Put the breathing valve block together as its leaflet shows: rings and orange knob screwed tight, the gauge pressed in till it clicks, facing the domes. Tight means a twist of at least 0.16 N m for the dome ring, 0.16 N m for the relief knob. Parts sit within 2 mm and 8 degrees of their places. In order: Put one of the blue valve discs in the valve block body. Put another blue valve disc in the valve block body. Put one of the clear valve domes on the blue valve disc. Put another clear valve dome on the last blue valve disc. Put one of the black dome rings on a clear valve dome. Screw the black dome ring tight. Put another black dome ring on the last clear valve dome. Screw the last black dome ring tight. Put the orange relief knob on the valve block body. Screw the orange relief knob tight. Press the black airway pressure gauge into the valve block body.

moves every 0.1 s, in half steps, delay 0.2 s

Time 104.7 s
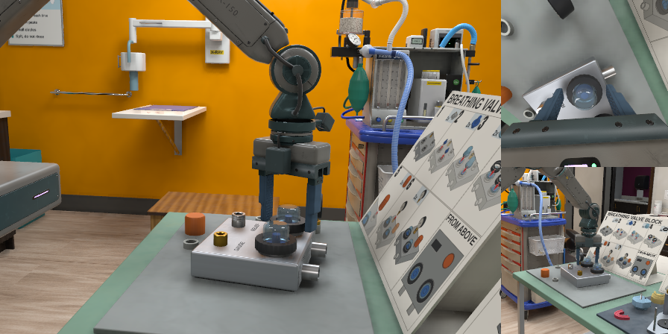C511 R516560428500600500586500449070e444450428

R500500500500386500500
R500500500500386500500
R500500500500386500500
R500500500500386500500
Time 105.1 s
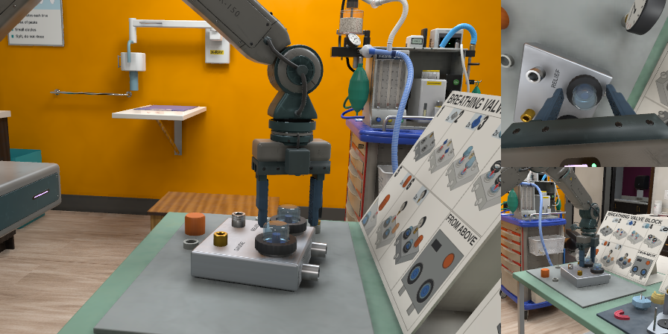C511 R516559428500600500595500530070e443451420

R500500500500388500500
R500500500500406500500
R500500500500430500460
R500500500500460500460
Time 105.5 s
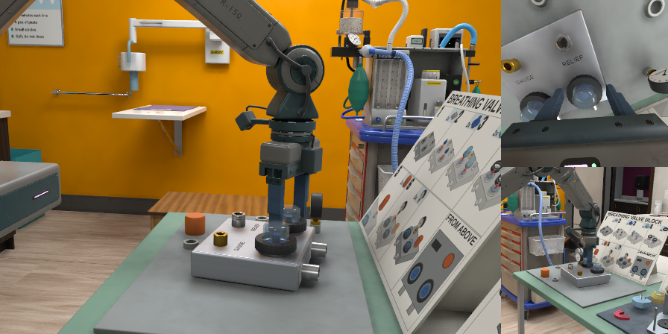C511 R516559428500600500543500590070e443454412

R500500500500482500460
R500500500500496500490
R500500500500500500490
R500500500500500500490
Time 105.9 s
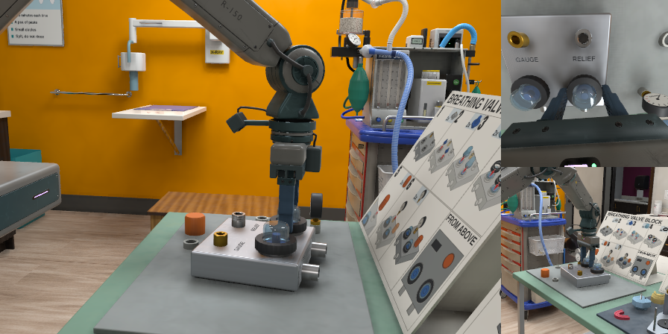C511 R516559428500600500518500598056e443455409

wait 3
R500500500500546500507
R500500500500592500500
R500500500500610500500
R500500500500612500500
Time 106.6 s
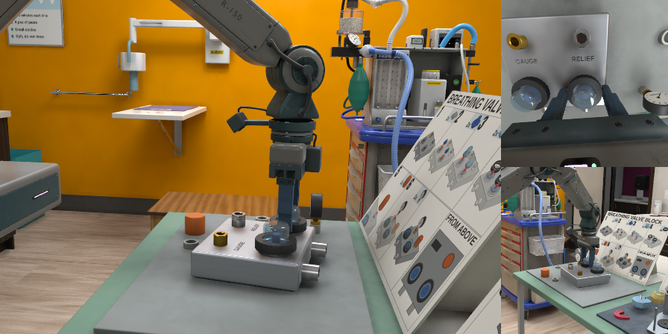C511 R516559428500600500530500595056e443455410

R500500500500612500500
R500500500500612500500
R500500500499612499500
R500500500499612499500
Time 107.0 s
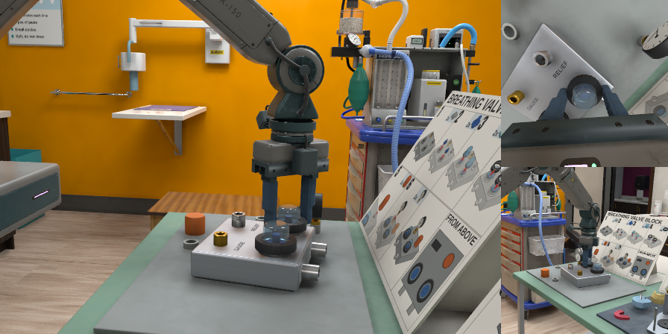C511 R516560428500600500590500544056e443452418

R500500500500612500500
R500500500500612500500
R500500500500612500500
R500500500500612500500
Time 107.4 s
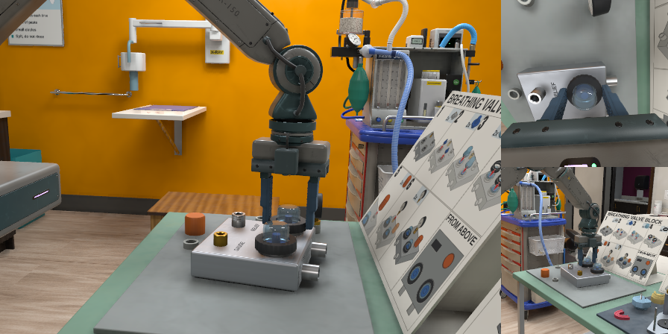C511 R516560428500600500593500464056e444450425

R500500500500612500500
R500500500500612500500
R500500500500612500500
R500500500500612500500
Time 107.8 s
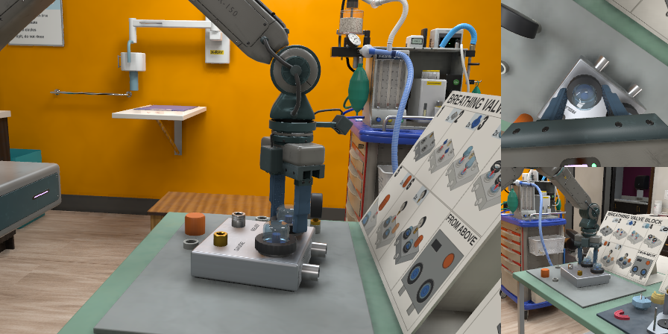C511 R516560428500600500537500407056e444450433

R500500500500612500500
R500500500500612500500
R500500500500612500500
R500500500500612500500
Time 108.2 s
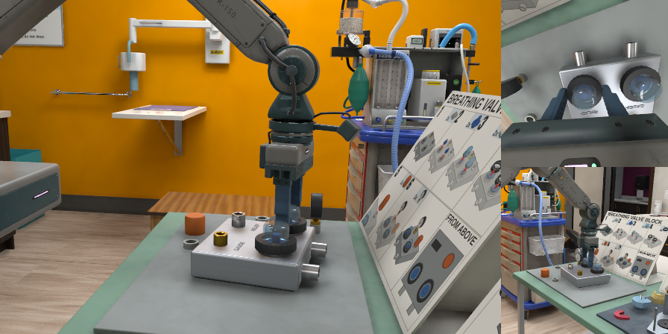C511 R516560428500600500458500409056e445450440

R500500500500612500500
R500500500500612500500
R500500500500612500500e503514544
R500500500500612500500
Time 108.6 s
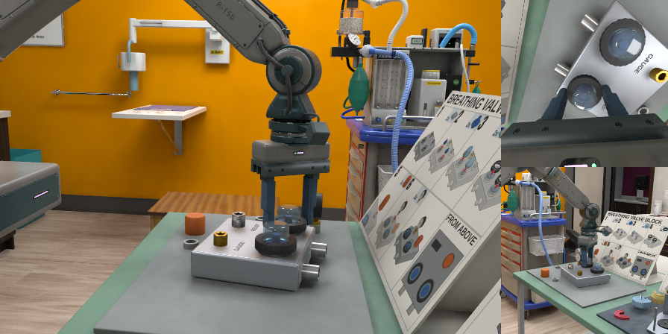C511 R516560428500600500405500469056e446451448

R500500500500612500500
R500500500500612500500
R500500500500612500500
R500500500500612500500
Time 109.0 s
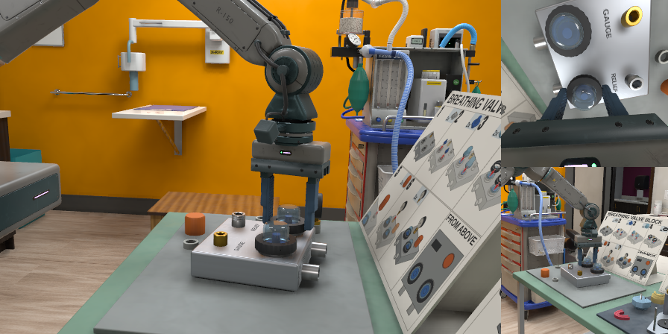C511 R516560428500600500413500549056e446454456

R500500500500612500500
R500500500501610501500
R497500500500596503507
R497500500499572501500
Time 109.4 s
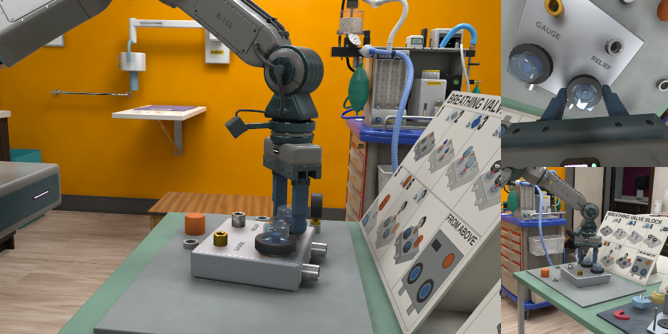C511 R516560428501600500474500597058e447458463

R500500500500542500500
R500500500500518500500
hold
hold
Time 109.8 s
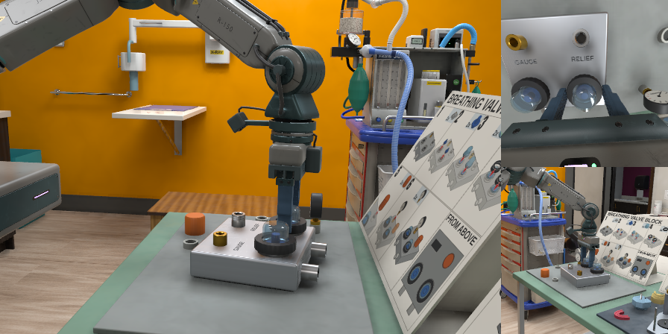C511 R516560428500600500525500597058e448461467

hold
hold
R499502501500512500500
R499502501500522500500
R499502501500522500500
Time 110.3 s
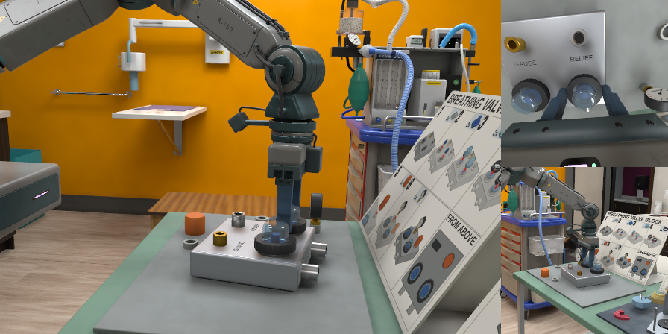C511 R516560427500600500528500596057e448461467

R500500500500514500513
R500500500500508500500
R500500500501506501500
hold
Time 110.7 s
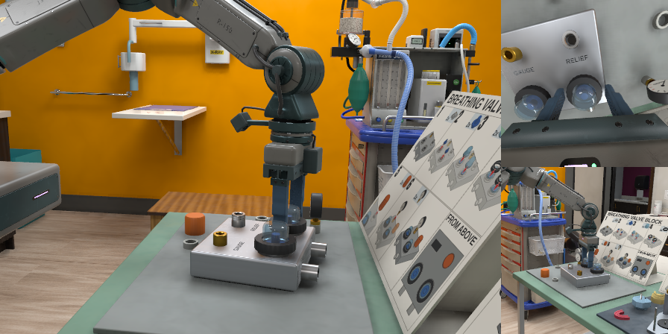C511 R516560428500600500539500592070e448462469

hold
hold
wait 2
R500494500499484499500
R500488500499464499500
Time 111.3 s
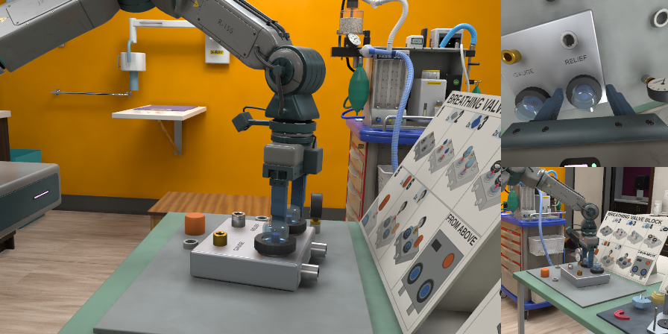C511 R516560428500600500541500591070e448462468

R499478499500438500500
R497468500501418501500
R492458503500406500500
R483456509500400500500e471454484
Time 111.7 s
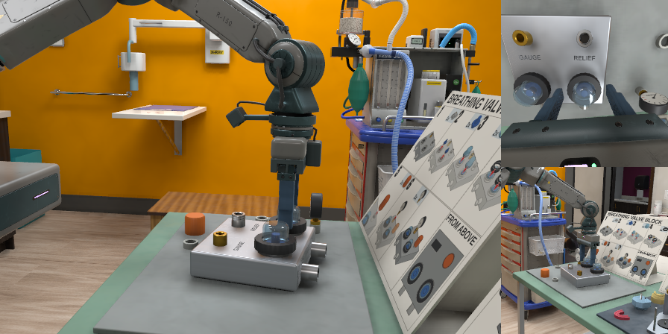C511 R516556428500600500509500600070e447459467

R468468520500396500500e464452489
R456484527500396500500
R447494530500398500500
R447496530500398500484
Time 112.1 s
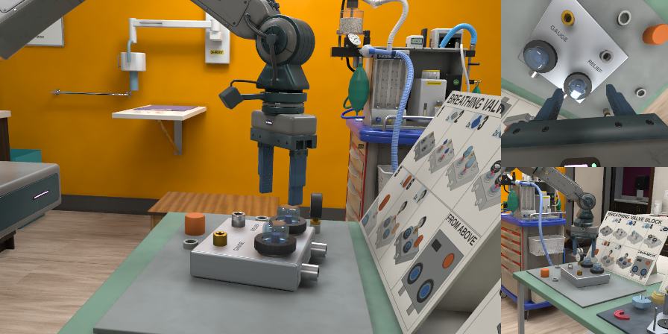C511 R511549431500600500440500580070e441450463

R447500530500398500500
R449500532501398501500
R446500532500396503500
R446500532499396501500
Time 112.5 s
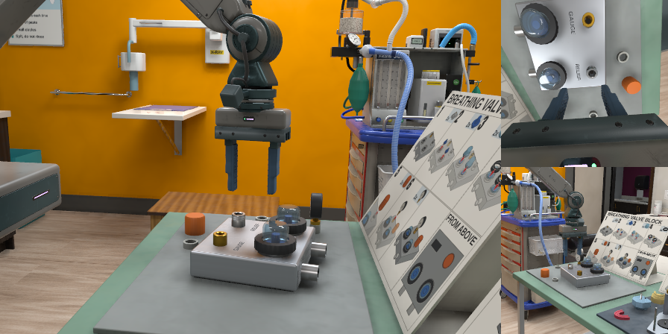C511 R500549437501600500402501518054e432440459

R446500532500398500500
R449500532500398500500
R450506530500398500500
R452514529500398500500
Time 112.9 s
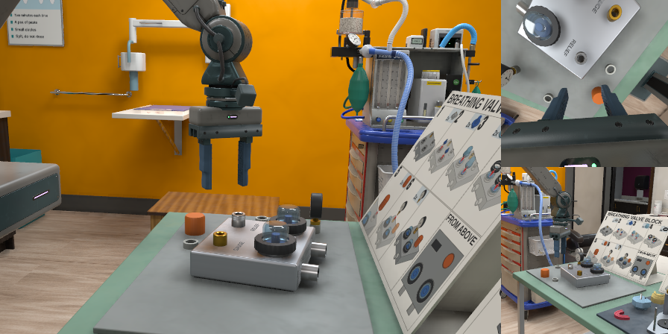C511 R489549444501600500416500446054e424432455

R456526527499398501500
R464536521499398501500
R476538514500400503500
R488534508501408501500
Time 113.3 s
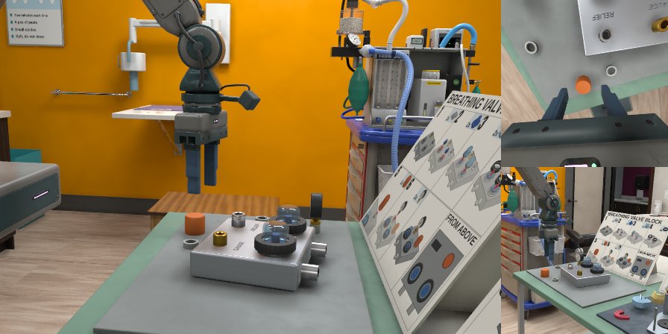C511 R479552450501600499476500403054e419429451

R494526503500428500500
R497516500500450500500
R500506500500474500500
hold
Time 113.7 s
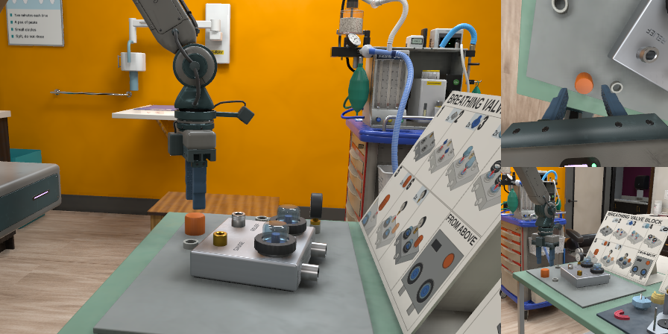C511 R477559452500600500535500406054e423430447

R500500500
hold
R500502500
R500508500
R500518500
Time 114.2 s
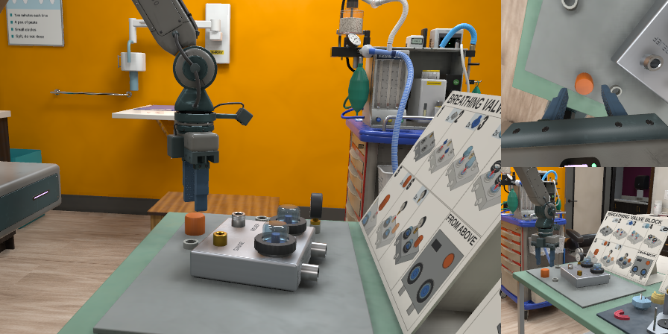C511 R477560452500600500542500409054e423431446

R500532500
R500540500
R499536501
R499524501
